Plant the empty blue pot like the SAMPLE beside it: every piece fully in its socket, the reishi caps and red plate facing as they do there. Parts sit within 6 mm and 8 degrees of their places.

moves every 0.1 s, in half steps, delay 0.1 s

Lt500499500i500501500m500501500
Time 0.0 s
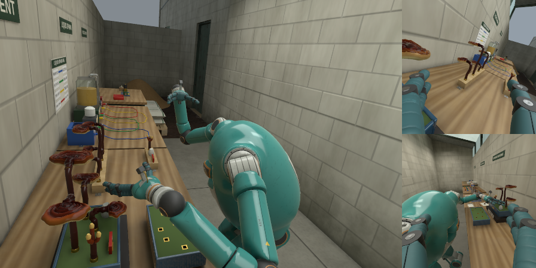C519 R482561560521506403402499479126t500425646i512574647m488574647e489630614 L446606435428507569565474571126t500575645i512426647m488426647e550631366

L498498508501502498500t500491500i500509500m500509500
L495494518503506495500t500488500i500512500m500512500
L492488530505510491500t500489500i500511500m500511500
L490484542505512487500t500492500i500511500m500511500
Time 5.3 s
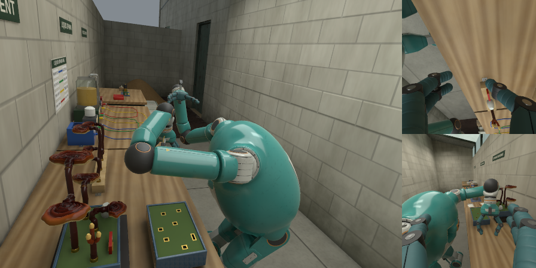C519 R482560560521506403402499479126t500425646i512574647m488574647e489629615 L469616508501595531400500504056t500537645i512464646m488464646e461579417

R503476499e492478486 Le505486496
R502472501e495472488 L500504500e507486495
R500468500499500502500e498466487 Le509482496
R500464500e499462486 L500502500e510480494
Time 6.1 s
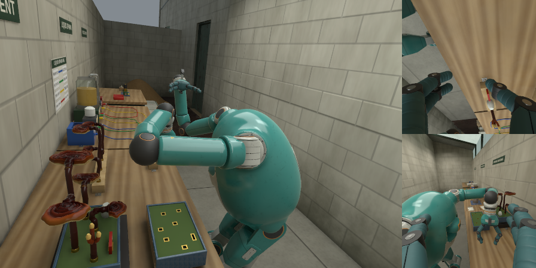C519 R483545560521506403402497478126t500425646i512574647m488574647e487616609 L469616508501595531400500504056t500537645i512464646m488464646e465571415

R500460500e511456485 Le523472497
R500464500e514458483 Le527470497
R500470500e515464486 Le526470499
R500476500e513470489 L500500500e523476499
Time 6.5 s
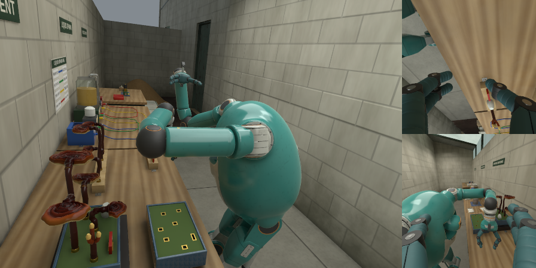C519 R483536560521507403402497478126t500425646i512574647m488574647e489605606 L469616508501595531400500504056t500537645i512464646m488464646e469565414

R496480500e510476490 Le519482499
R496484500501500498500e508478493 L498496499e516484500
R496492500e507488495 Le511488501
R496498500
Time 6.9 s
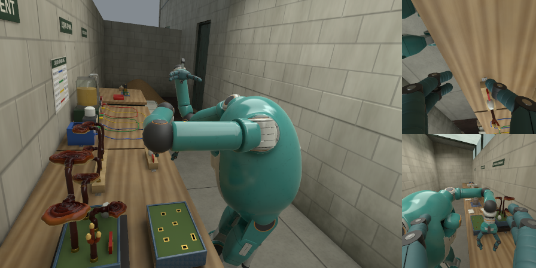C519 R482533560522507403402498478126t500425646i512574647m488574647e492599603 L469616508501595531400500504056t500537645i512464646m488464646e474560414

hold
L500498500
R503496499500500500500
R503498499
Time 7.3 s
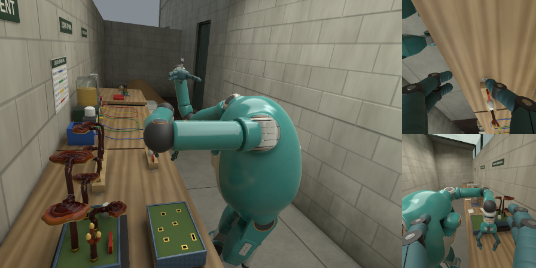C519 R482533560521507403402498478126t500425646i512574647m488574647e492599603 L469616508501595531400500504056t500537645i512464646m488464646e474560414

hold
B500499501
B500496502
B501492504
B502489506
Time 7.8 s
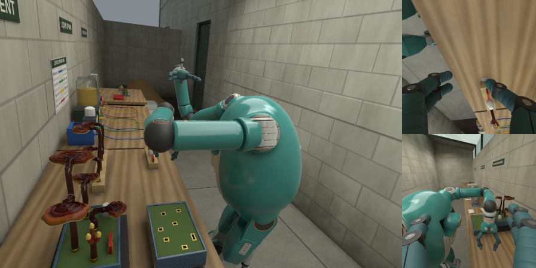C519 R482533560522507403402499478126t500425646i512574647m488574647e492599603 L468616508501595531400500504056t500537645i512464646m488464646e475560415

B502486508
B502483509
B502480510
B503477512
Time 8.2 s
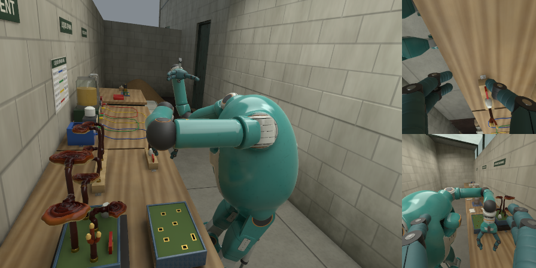C519 R479533565524507403403499476126t500425646i512574647m488574647e488599608 L467616512500595531400500501056t500537645i512464646m488464646e476560419

B503474514
B504472515
B504470516
B504468517
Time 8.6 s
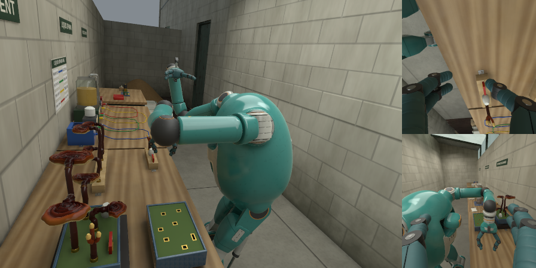C519 R474533573528507404404498471126t500425646i512574647m488574647e482599616 L465616520499595531400500497056t500537645i512464646m488464646e477560427

B504466519
B505464519
B505463520
B505463520
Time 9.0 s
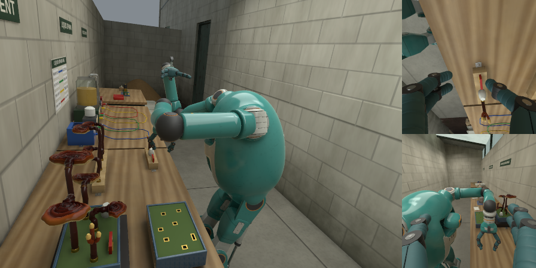C519 R468533583534507406406498466126t500425646i512574647m488574647e473599626 L461616530497595531400500491056t500537645i512464646m488464646e479560437

B505462521
B505462521
B505462520
B505462520
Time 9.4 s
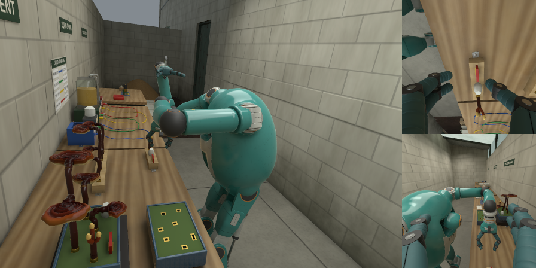C519 R459533594540507409408498460126t500425646i512574647m488574647e462599637 L456616541495595531401500485056t500537645i512464646m488464646e480560449

B505462520
B505463520
B505464519
B505466519
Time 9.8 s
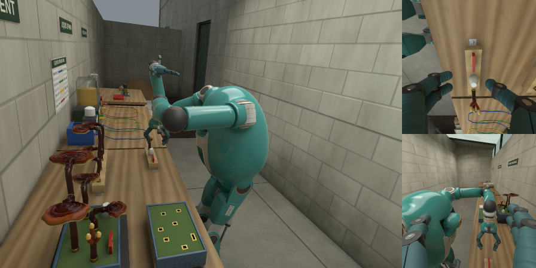C519 R451533604545507411411498454126t500425646i512574647m488574647e451599648 L451616551493595530402500479056t500537645i512464646m488464646e480560460

B504468518
B504469516
B504471515
B503474514
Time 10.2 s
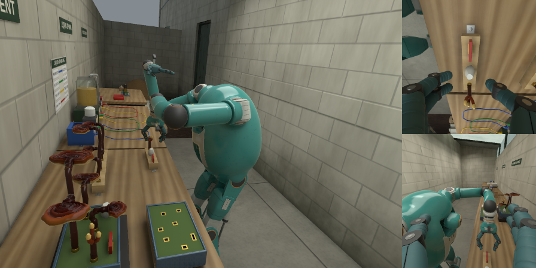C519 R443533613550507414414498450126t500425646i512574647m488574647e440599656 L446616559492595530404500473056t500537645i512464646m488464646e480560471

B503477513
B503480511
B502483509
B501485508
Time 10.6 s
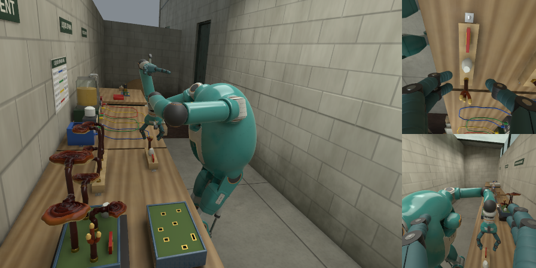C519 R437533618553507416416498447126t500425646i512574647m488574647e432599662 L442616564490595530405500470056t500537645i512464646m488464646e479559478

B501488506
B501492504
B501496502
hold
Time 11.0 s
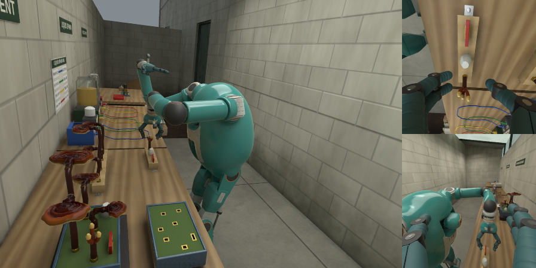C519 R434533621555506417416498445126t500425646i512574647m488574647e428599665 L440616567490595529405500468056t500537645i512464646m488464646e479559482

hold
hold
hold
hold
hold
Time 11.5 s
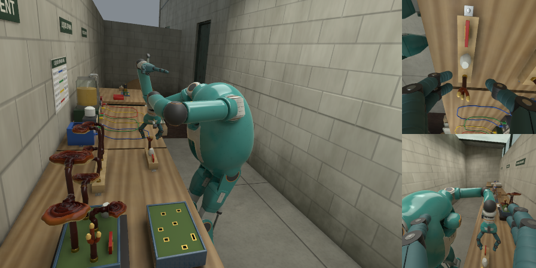C519 R434533620555507417416498445126t500425646i512574647m488574647e428599665 L440616567490595529405500468056t500537645i512464646m488464646e479559482

L502490497
L506480494
L514478496495500504500
L522486498491498508500
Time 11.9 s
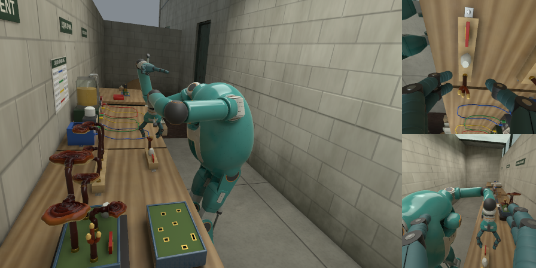C519 R434533620555507417416498445126t500425646i512574647m488574647e428599665 L441613566489595529405499468056t500537645i512464646m488464646e479558481

L521504503486498513500
L514520508482498515500
L504536509483496513500
L495546509490498510500
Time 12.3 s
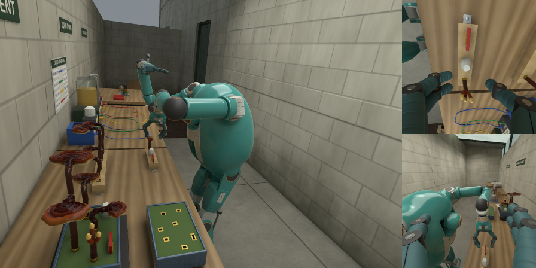C519 R434533620555507417416498445126t500425646i512574647m488574647e428599665 L444615567479596518406486468056t500537645i512464646m488464646e478555483

L493546505504502498500
L491540500516504484500
L489534499520504481500
L489530499518502485500
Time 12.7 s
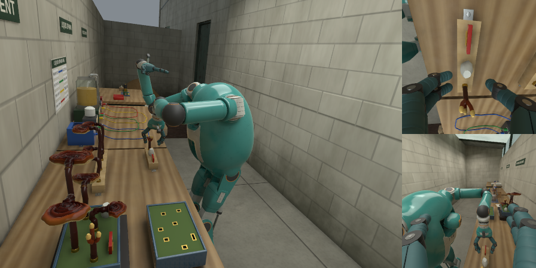C519 R434533620555507417416498445126t500425646i512574647m488574647e428599665 L443625568484596522406492468056t500537645i512464646m488464646e477561484

L493526501510502490500
L496524502
L498514503
L499504502502500501500
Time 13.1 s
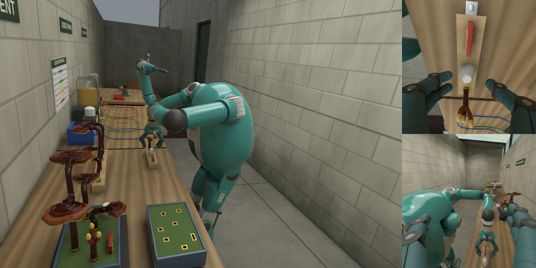C519 R434533620555507417416498445126t500425646i512574647m488574647e428599665 L442630568491595529405500469056t500537645i512464646m488464646e478567483

L500500500
L500500500500500500500
L500502500t500496500i500504500m500504500
L501516507t500495500i500505500m500505500
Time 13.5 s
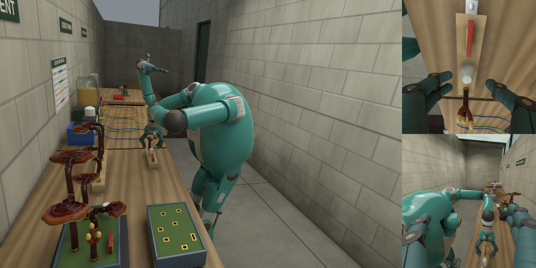C519 R434533620555507417416498445126t500425646i512574647m488574647e428599665 L442630568490595529405500469056t500537645i512464646m488464646e479568483

L500530512500502500500t500495500e493512512
L498538515t500495500i500504500m500504500
L498536512t500495500i500504500m500504500
L498528508t500495500i500504500m500504500
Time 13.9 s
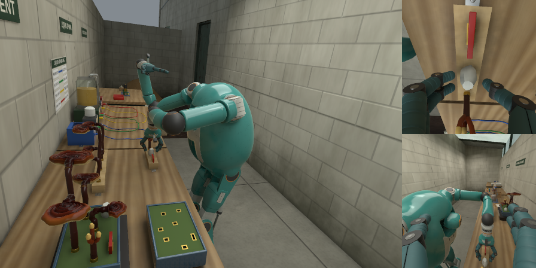C519 R434533620555507417416498445126t500425646i512574647m488574647e428599665 L441637571491595529405500470045t500531645i512469646m488469646e477571485

L499518506t500495500i500504500m500504500
Lt500495500i500504500m500504500
L500502500t500495500i500504500m500504500
Lt500495500i500504500m500504500
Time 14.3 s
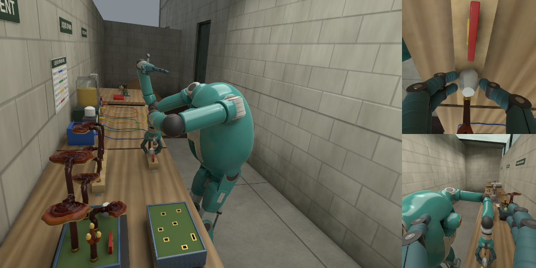C519 R434533620555507417416498445126t500425646i512574647m488574647e428599665 L441640572491595529405500470034t500525645i512474646m488474646e477573487

Lt500495500i500504500m500504500
Lt500501500i500504500m500504500
Li500499500m500504500
Lt500496499i500502500m500501500
Lt500489497i500504499m500503499
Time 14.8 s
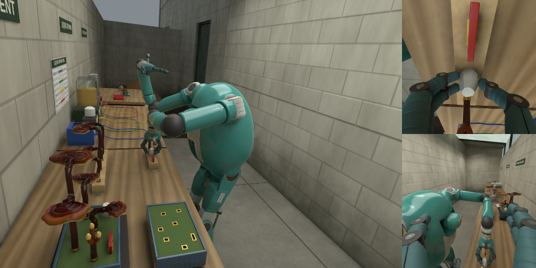C519 R434533620555507417416498445126t500425646i512574647m488574647e428599665 L441640572491595529405500470030t500524646i512477647m488478646e477573487

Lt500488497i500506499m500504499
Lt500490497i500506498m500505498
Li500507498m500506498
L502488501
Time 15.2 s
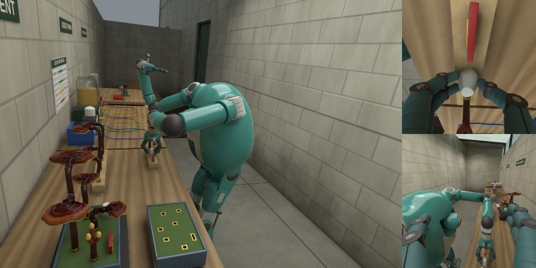C519 R434533620555507417416498445126t500425646i512574647m488574647e428599665 L441640572491595529405500470027t500521645i512477647m488478647e477573487

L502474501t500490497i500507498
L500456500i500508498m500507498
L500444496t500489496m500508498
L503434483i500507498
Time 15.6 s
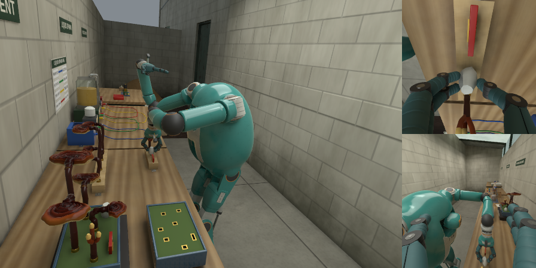C519 R434533620555507417416498445126t500425646i512574647m488574647e428599665 L441635572491595529405500470022t500519645i512479646m488479646e477571486

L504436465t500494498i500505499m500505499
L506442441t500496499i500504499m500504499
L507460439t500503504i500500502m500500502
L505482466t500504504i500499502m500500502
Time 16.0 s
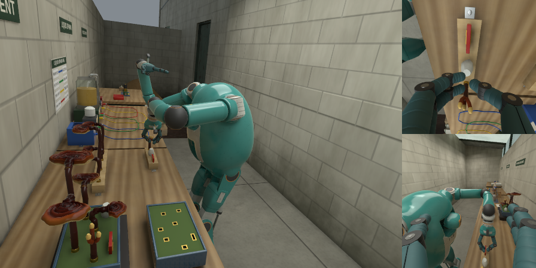C519 R434533621555507417416498445126t500425646i512574647m488574647e428599665 L442621564490595529405500470005t500508641i512487644m488487644e481562480

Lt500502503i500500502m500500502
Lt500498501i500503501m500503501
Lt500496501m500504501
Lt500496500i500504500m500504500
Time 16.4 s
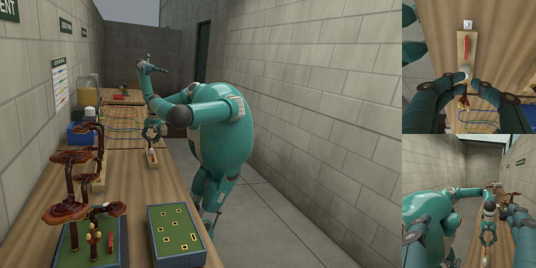C519 R434533620555507417416498445126t500425646i512574647m488574647e428599665 L443619560491595530405500470007t500511645i512487646m488487646e484561476

Lt500495500i500505500m500505500
Lt500508500i500496500m500495500
L499502502500502500500t500518500i500486500m500485500
L500506504500506500500t500522500i500479500m500479500
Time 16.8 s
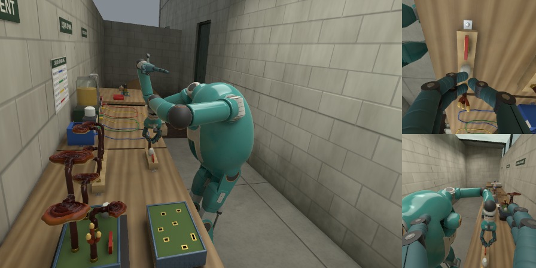C519 R434533620555507417416498445126t500425646i512574647m488574647e428599665 L443619560491595530405500470000t500508646i512490647m488491647e484561476

L500512509500510500500t500523500i500478500m500478500
L498516512500512500500t500515500
L497518514500516500500
L497520514500518500500
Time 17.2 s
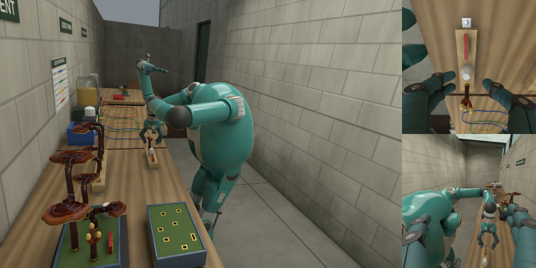C519 R434533620555507417416498445126t500425646i512574647m488574647e428599665 L442621562493595530403500476050t500534646i512467647m488468647e482563478

L496522516500518500500
L496522516500518500500
L496522516500520500500
L497520514500518500500
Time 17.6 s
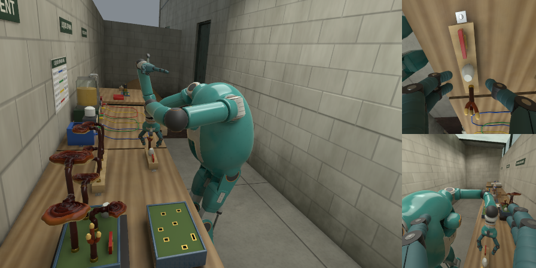C519 R434533620555507417416498445126t500425646i512574647m488574647e428599665 L442626565497595531400500490056t500537646i512464647m488464647e480566481

L498518512500514500500
L497514510500512500500
L498510508500510500500
L500506504499506502500
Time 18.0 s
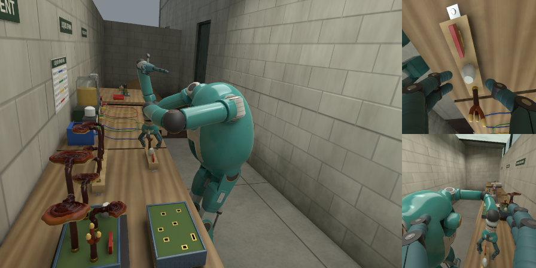C519 R434533620555507417416498445126t500425646i512574647m488574647e428599665 L441630568501595531400501502056t500537646i512464647m488464647e477569485

hold
hold
L499516506t500498500i500502500m500502500
L498532512t500495500i500505500m500505500
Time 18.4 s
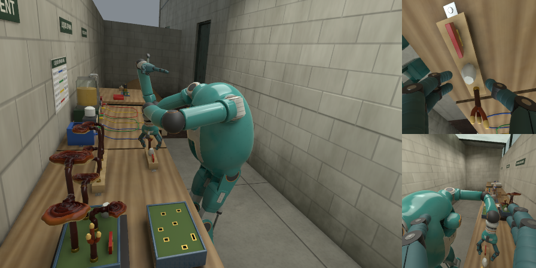C519 R434533620555507417416498445126t500425646i512574647m488574647e428599665 L441631569501595531400500505056t500537646i512464647m488464647e477569485

L499538513501500498500t500495500
L499536513t500495500i500505500m500505500
L500528509t500494500i500505500m500506500
L500518504t500494500i500505500m500506500
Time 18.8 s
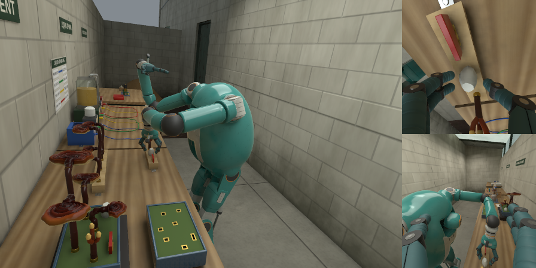C519 R434533620555507417416498445126t500425646i512574647m488574647e428599665 L441638572502595531400501505047t500532646i512469647m488469647e476574488

L501508503t500494500i500505500m500506500
Lt500494500i500505500m500506500
Lt500494500i500505500m500506500
Lt500494500i500505500m500506500
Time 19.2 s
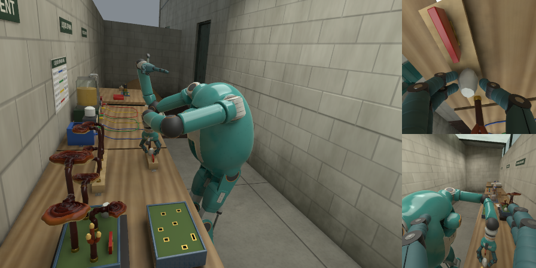C519 R434533620555507417416498445126t500425646i512574647m488574647e428599665 L441641572502595531400500505033t500525646i512474647m488476647e476575489

Lt500499500i500501500m500506500
Lt500498499i500501499m500502499
Lt500493497i500505498m500504498
Lt500488496i500508498m500507497
Lt500486495i500510498m500509497
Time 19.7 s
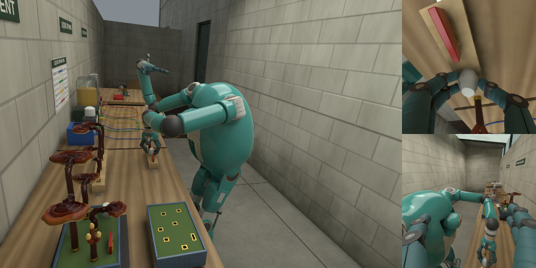C519 R434533620555507417416498445126t500425646i512574647m488574647e428599665 L441640572502595531400500505028t500523646i512476646m488479647e476575489

hold
L500498500m500510497
L500488500t500488496i500510497
L500472500
